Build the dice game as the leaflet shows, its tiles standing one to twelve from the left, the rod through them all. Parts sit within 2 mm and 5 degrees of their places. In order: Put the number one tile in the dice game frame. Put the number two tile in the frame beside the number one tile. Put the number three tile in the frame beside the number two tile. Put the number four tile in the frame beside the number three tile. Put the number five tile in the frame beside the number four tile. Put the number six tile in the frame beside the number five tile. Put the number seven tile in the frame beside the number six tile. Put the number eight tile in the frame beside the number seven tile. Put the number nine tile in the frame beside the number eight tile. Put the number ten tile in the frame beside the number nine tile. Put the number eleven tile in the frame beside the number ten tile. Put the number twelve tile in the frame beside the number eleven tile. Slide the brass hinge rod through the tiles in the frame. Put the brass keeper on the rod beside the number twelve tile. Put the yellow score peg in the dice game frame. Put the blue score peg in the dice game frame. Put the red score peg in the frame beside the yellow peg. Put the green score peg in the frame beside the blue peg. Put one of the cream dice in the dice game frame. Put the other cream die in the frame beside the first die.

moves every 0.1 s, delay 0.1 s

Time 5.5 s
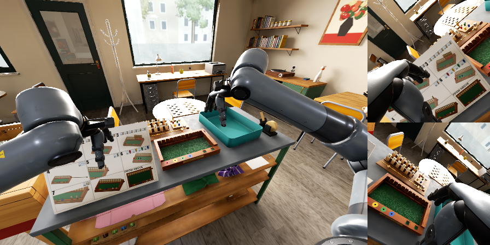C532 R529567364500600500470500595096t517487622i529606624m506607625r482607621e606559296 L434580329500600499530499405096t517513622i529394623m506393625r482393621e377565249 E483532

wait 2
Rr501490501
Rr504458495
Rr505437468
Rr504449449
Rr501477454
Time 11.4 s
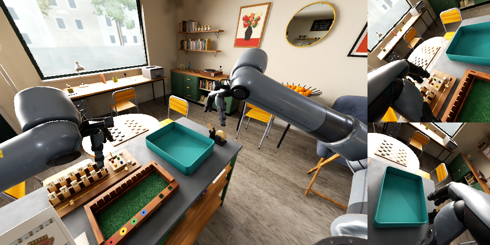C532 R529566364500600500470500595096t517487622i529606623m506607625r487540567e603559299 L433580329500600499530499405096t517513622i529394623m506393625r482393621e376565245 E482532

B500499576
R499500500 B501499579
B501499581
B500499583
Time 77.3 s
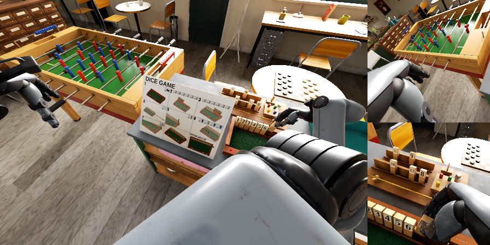C554 R611632342451587493535527590009t517533623i525559624m506558625r487542557e587608245 L407571309501600499556499417096t517513622i529394623m506393625r482393621e375556217 E466554

R496500502496497491500
R494501502496496490500
R494503501497497492500
R496505499498498495500
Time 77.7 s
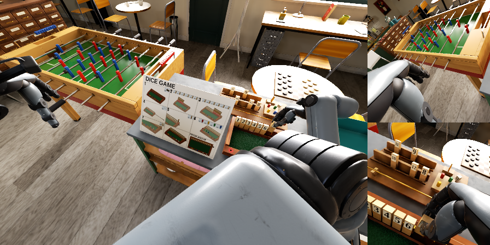C554 R610633343462592487534527590009t517533623i525559624m506558625r487542557e589607245 L407571309500600499556499417096t517513622i529394623m506393625r482393621e375556217 E466554

R497508497
R498511497
R498512496
R498510496t502516495m500490496r500501500
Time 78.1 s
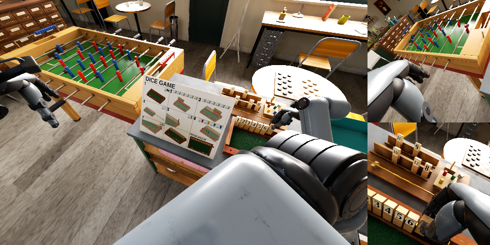C554 R608637341465592486534527590009t517533623i525559624m506558625r487542557e587607244 L407571309500600499556499417096t517513622i529394623m506393625r482393621e375556217 E466554

R498507497
R499504499
hold
hold
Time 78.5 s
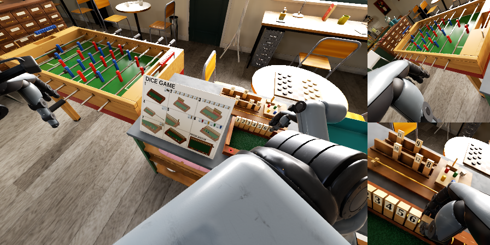C554 R608639341465592486534527590009t517533623i525559624m506557625r486543557e586608243 L407571309501600499556499417096t517513622i529394623m506393625r482393621e375556217 E466554

hold
R500499500t501508498i500496499m500495498
Rt500501500i500499500m500499500
R500499500t500499500i500501500m500501500
R500499500t500499500i500502500m500502500
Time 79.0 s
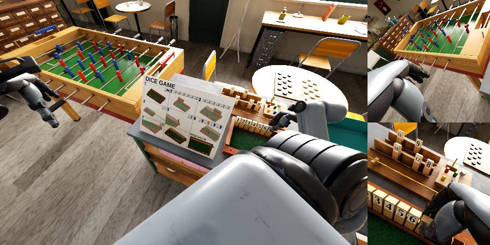C554 R608639341465592486534527590011t517531624i525559624m506558626r486543557e586608243 L407571309500600499556499417096t517513622i529394623m506393625r482393621e375556217 E466554

R501498500t500499500i500503500m500502500
R502497500t500498500i500503500m500503500
R504491502t500492499i501509500m500511499r500499504
R506484507499500499500t500491499i501510500m500512499r500499505
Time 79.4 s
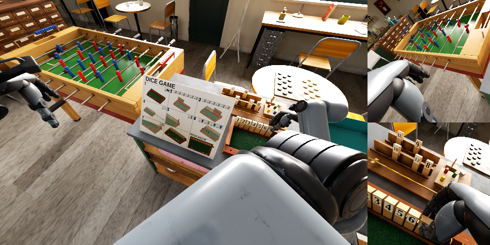C554 R609637341465592486534527590019t517528624i525564624m506563625r486543558e587607244 L407571309501600499556499417096t517513622i529394623m506393625r482393621e375556217 E466554

R506480520499500498500t500494500r500499505
R506481532498499496500r500499505
R504488542497499494500m500501500r500499504
R500496547497499494500r500499504
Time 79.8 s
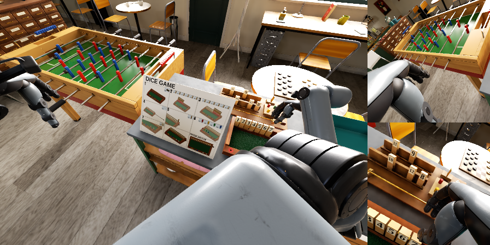C554 R611630351469594483535528590034t517522623i526572624m506572625r487541564e593605252 L407571309501600499556499417096t517513622i529394623m506393625r482393621e375556217 E466554

R499499549497499493500
R499499549497499492500i500500501
R499499548498499492500
R498501548498499493500
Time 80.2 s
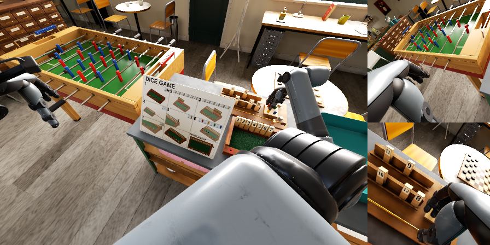C554 R612630375480595477536529589034t517522624i526572625m506572625r487540567e598599277 L407571309500600499556499417096t517513622i529394623m506393625r482393621e375556217 E466554

R498506544498499493500
R498511537498499494500
R497515520499499496500
R497515506
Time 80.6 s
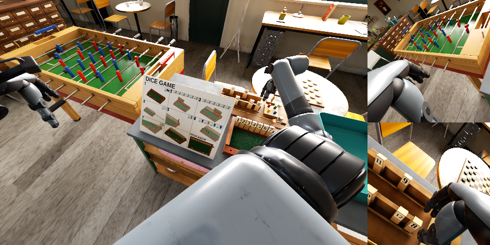C554 R611632389487596473537529588034t517522624i526572625m506572625r487540567e596594291 L407571309500600499556499417096t517513622i529394623m506393625r482393621e375556216 E466554

R498511499
hold
hold
hold
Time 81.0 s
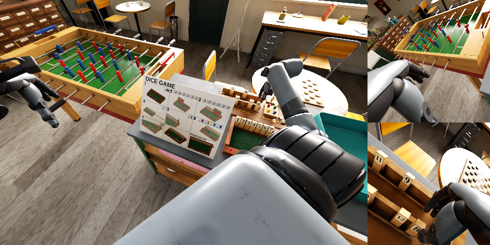C554 R611636390488596474537528588034t517522624i526572625m506572625r487540567e595595292 L407571309500600499556499417096t517513622i529394623m506393625r482393621e375556217 E466554

R499506498t500503500i500496500m500497500
R499511496499500499500t500505500i499493500m500495500e501501495
R499513495t500505500m500495500
R498512496t500504500i499493499m500495500
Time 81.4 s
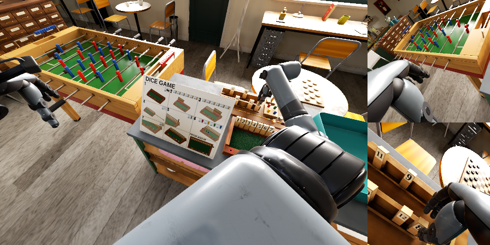C554 R610640388489596473538529588024t517526624i525566625m506568625r487540567e595596290 L407571309500600499556499417096t517513622i529394623m506393625r482393621e375556217 E466554

R498510497t500504500i499493499m500495500
R499506498t500504500m500495500
R500503499500501500500t500504500i500496500m500495500
Rt500504500i500497500m500495500
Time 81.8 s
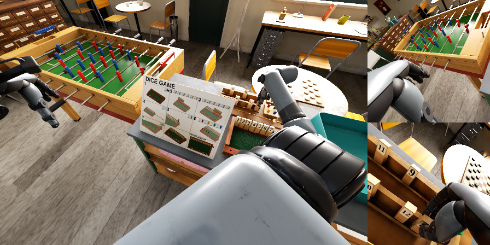C554 R610643387489596473538529588014t517530624i525559624m506562625r487540567e595597289 L407571309501600499556499417096t517513622i529394623m506393625r482393621e375556217 E466554

Rt500502500i500499500m500495500
Rt500506498i500498499m500498499r500500499
Rt501513496i500495498m500496497r500500497
Rt502518494i499492497m500494496
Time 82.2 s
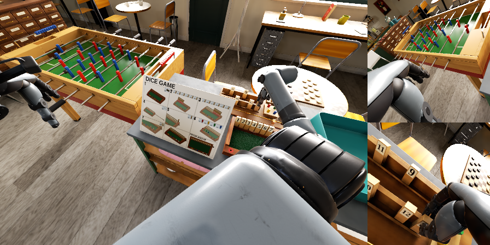C554 R610643387489596473538529588010t517533623i525559624m506559624r487540566e595597289 L407571309501600499556499417096t517513622i529394623m506393625r482393621e375556217 E466554

Rt502516495r500500497
Rt502516495i499490497m500492497r500500497
R500498500r500500497
R501490503m500493497r500500497
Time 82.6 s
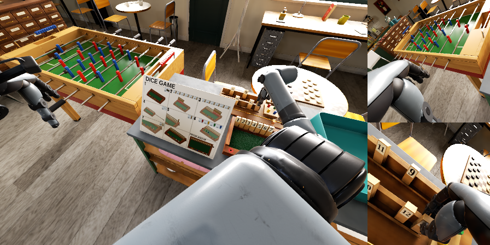C554 R610643387489596473538529588009t517533623i525558624m506559624r487541562e595597289 L407571309500600499556499417096t517513622i529394623m506393625r482393621e375556217 E466554

R503480507r500500497
R505468508
R506460505500500501500r500501498
R507465487501500503500
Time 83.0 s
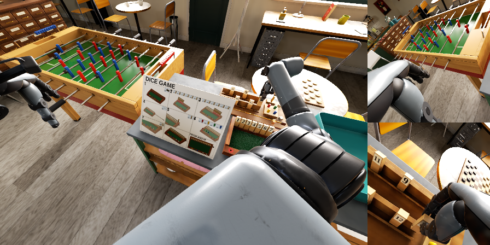C554 R612630390488596473538529588009t517533623i525558625m506559624r487541559e596593293 L407571309500600499556499417096t517513622i529394623m506393625r482393621e375556217 E466554

R509477466502501503500
R509488452502501504500r500501499
R508494447501501504500
R507497447501501504500
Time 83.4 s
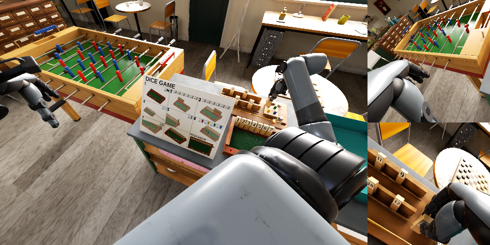C554 R615624373483596477538528588009t517533623i525558625m506559624r487542557e599597277 L407571309500600499556499417096t517513622i529394623m506393625r482393621e375556217 E466554

R506498448501501504500
R506498448501501505500
R506499449501501505500e493506455
R505505453501501504500
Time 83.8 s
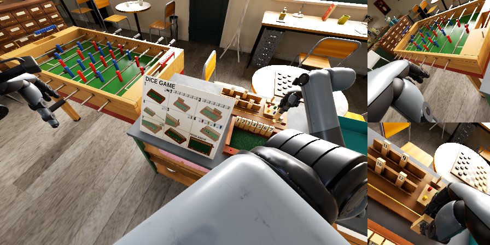C554 R617623350477595480537528589009t517533623i525558625m506559624r487542557e597601256 L407571309501600499556499417096t517513622i529394623m506393625r482393621e375556217 E466554

R503512462501501503500
R500517479500501502500
R498518495
R498512501
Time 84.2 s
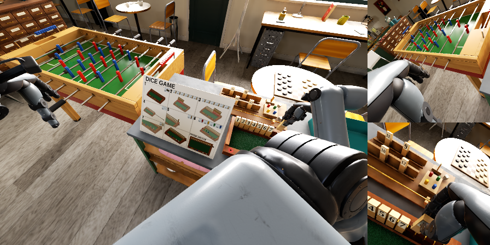C554 R618628340474595481538528588009t517533623i525558625m506559624r487542557e593603247 L407571309501600499556499417096t517513622i529394623m506393625r482393621e375556217 E466554

hold
hold
hold
hold
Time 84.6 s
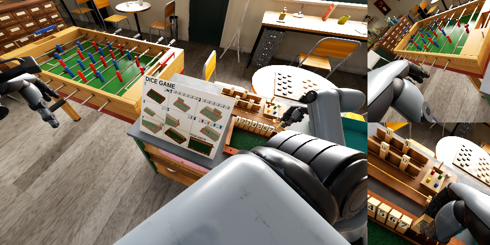C554 R617630341474595481538528588009t517533623i525558625m506559624r487542557e592604247 L407571309500600499556499417096t517513622i529394623m506393625r482393621e375556217 E466554

R500503499501501503500
R500506499502502505500
R500506498
R500505498
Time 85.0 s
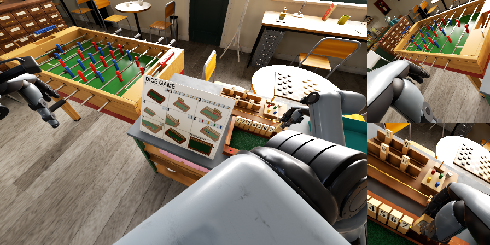C554 R617632340469594483538528588009t517533623i525558625m506559624r487542557e591605246 L407571309500600499556499417096t517513622i529394623m506393625r482393621e375556217 E466554

R501503498
R502501499500499499500
R499500500498498495500
R495501502496497491500
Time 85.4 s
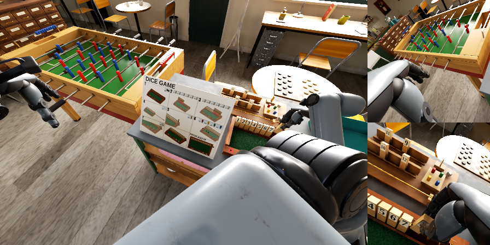C554 R617633340473594481537528588009t517533623i525558625m506559624r487542557e591605246 L407571309500600499556499417096t517513622i529394623m506393625r482393621e375556217 E466554

R494502502496496490500
R494503501497496492500
R495505499498498495500
R497508498
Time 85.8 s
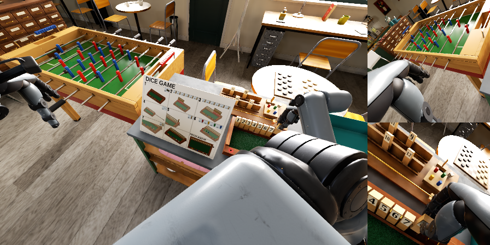C554 R615634340485596476537528589009t517533623i525558625m506559624r487542557e592604245 L407571309501600499556499417096t517513622i529394623m506393625r482393621e375556217 E466554

R498511496
R498512495i499490496m500494498r500501499
R498510496
R499507498
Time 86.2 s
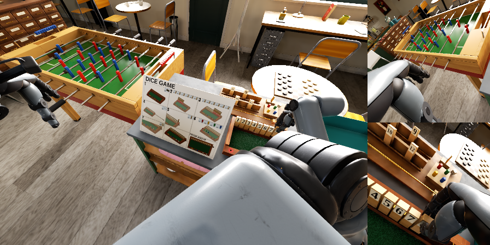C554 R614639338485596476537528589009t517533623i524558624m506559624r486543556e590605243 L407571309500600499556499417096t517513622i529394623m506393625r482393621e375556217 E466554

R499504499
hold
hold
Rt502513496i499493497m500495498
R500499500t501504499i500497499m500498499
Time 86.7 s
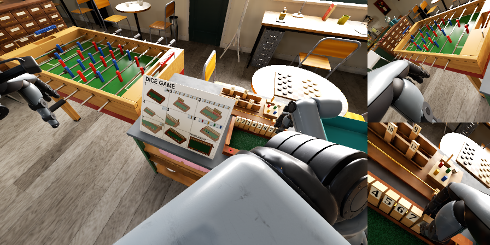C554 R614640338485596476537528589009t517533623i524558624m506559624r486543556e589605243 L407571309500600499556499417096t517513622i529394623m506393625r482393621e375556217 E466554

Rt500499500i500501500m500501500
Rt500499500i500501500
R500499500t500499500i500502500m500502500
R501496501t500498500i500502500m500503500
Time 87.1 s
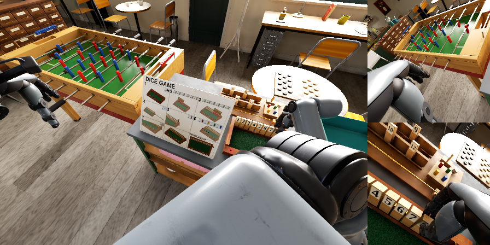C554 R614640338485596476537528589013t517531623i525560624m506560625r486543556e589605243 L407571309501600499556499417096t517513622i529394623m506393625r482393621e375556217 E466554

R501488504t500494500i501507500m500507500r500499502
R501482510t500490500i501511500m500511500r500498505
R500480525t500493500r500497506
R497483539t500496500m500505500r500498507
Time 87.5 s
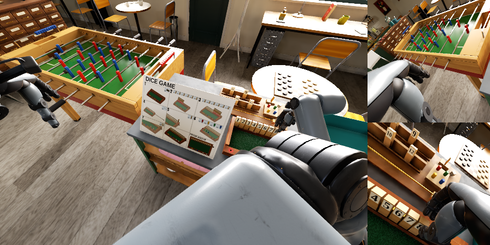C554 R615634342485596476537528589029t517524624i525569624m506569625r487542560e593604249 L407571309501600499556499417096t517513622i529394623m506393625r482393621e375556217 E466554

R492490547r500499505
R490497551499500499500r500500504
R489499552
R489499552
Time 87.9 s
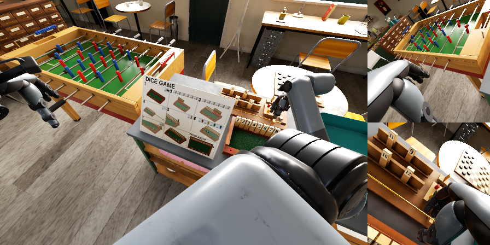C554 R612630359485596475537529588034t517522623i526572624m506572625r487540566e596603264 L407571309500600499556499417096t517513622i529394623m506393625r482393621e375556217 E466554

R489500551501500499500
R489500551500500498500
R488501552
R488501553501499499500
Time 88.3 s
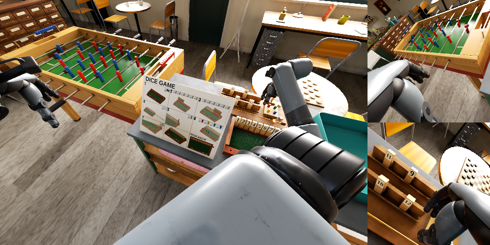C554 R607630385487596473537530588034t517522624i526572624m506572625r487540567e594597291 L407571309500600499556499417096t517513622i529394623m506393625r482393621e375556217 E466554

R488501552501499499500
R488501551
R488505548501500499500
R489510542
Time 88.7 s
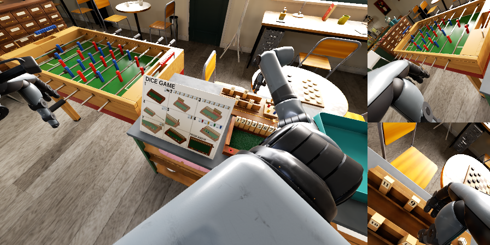C554 R602630407488595473537530588034t517522624i526572624m506572625r487540567e585588312 L407571309500600499556499417096t517513622i529394623m506393625r482393621e375556217 E466554

R492515525501500499500
R494517508
R497512500
hold
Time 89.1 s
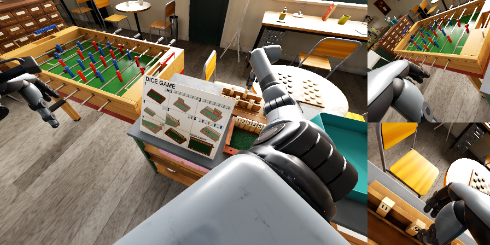C554 R599636416488596473538529588034t517522624i526572624m506572625r487540567e579586318 L407571309501600499556499417096t517513622i529394623m506393625r482393621e376556216 E466554

hold
R499501500
hold
hold
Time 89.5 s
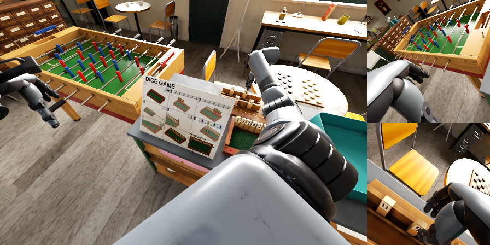C554 R599636416488596474538529588034t517522624i526572624m506572625r487540567e579587319 L407571309500600499556499417096t517513622i529394623m506393625r482393621e375556217 E466554

R500505498t500505500i500496500m500495500
R500511496499500500500
R499513496t500505500i500496500m500495500
R499512497t500504500i500496500m500495500
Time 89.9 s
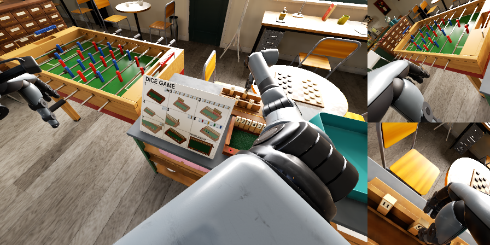C554 R599640415488596473538529588026t517526624i525568624m506568625r487540567e579588318 L407571309500600499556499417096t517513622i529394623m506393625r482393621e375556217 E466554

R499509497t500504500i500496500m500495500
R499505498t500504500i500496500m500495500
R500502499t500504500i500496500m500495500
Rt500504500i500496500m500495500
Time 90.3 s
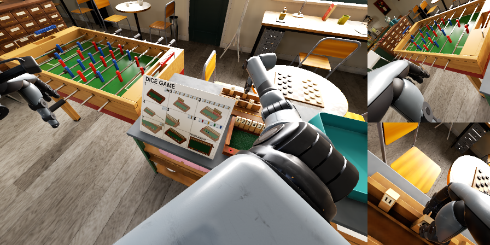C554 R599643414488596473538529588016t517530624i525564624m506562625r487540567e579589317 L407571309500600499556499417096t517513622i529394623m506393625r482393621e375556217 E466554

Rt500504500i500495500m500496500
Rt500499500i500495500m500500499
Rt501506498i500498499m500497498r500500499
Rt501514496i500496498m500494497r500500497
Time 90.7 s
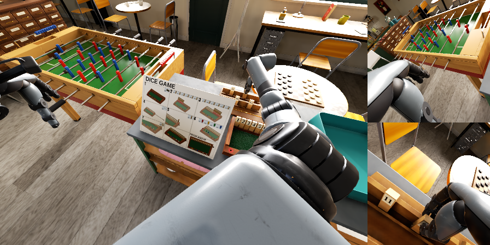C554 R599643414488596473538529588012t517531624i525559625m506560625r487540567e579589317 L407571309501600499556499417096t517513622i529394623m506393625r482393621e375556217 E466554

Rt502520493i500495497m500491496
Rt502518494i499493498r500500497
R500498501r500500497
R501489504i499492498r500500497
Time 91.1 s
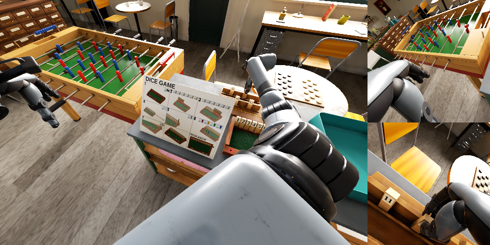C554 R599643414488596473538529588009t517534623i525560624m506559624r487540563e579589317 L407571309501600499556499417096t517513622i529394623m506393625r482393621e375556217 E466554

R503477507r500500497
R507464507r500500497
R510457501
R513467481501501502500r500501498
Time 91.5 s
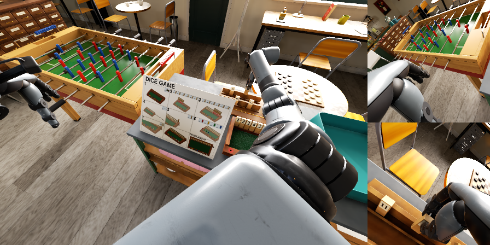C554 R601631416488596473538529588009t517534623i525560625m506559624r487540559e580584319 L407571309500600499556499417096t517513622i529394623m506393625r482393621e375556217 E466554

R516482459501501503500
R518492447501501503500e534521449
R518496445501501503500r500501499
R517498445501501503500
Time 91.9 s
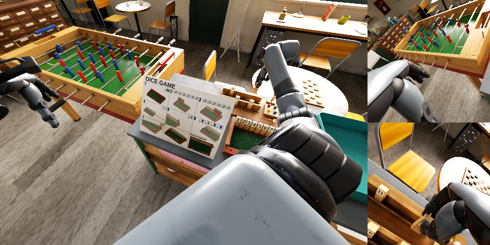C554 R607624399485596476538528588009t517534623i525560625m506559624r487541558e593592299 L407571309501600499556499417096t517513622i529394623m506393625r482393621e375556217 E466554

R516499445500501503500
R516499444500501503500
R517499444500501503500
R517499444500500503500
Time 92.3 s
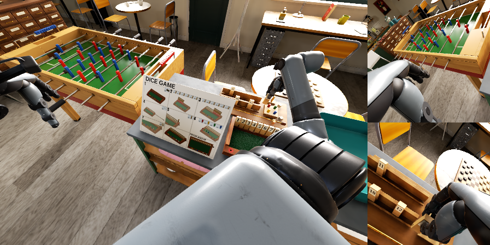C554 R614623376481596478538528588009t517534623i525560625m506559624r487542557e597599278 L407571309501600499556499417096t517513622i529394623m506393625r482393621e376556217 E466554

R516499445500500504500
R516499445500501504500
R515500446500501503500
R514505449501501503500
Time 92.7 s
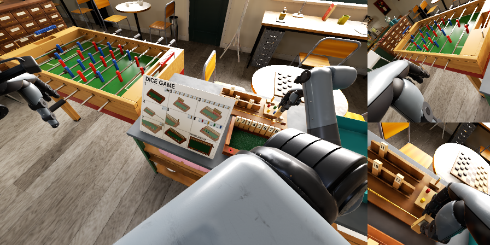C554 R621622352477595480537528588009t517534623i525560625m506559624r487542557e595603259 L407571309501600499556499417096t517513622i529394623m506393625r482393621e375556217 E466554

R511511456
R506517474500500502500
R500519493
R498513501
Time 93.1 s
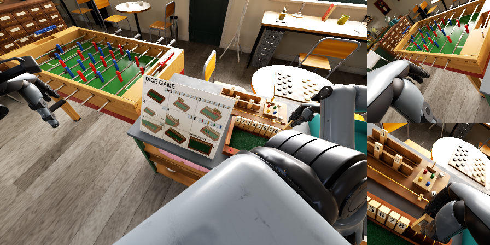C554 R624628338474595481537528589009t517534623i525560625m506559624r487542557e591606249 L407571309500600499556499417096t517513622i529394623m506393625r482393621e375556217 E466554

R499504502499500500500
hold
hold
hold
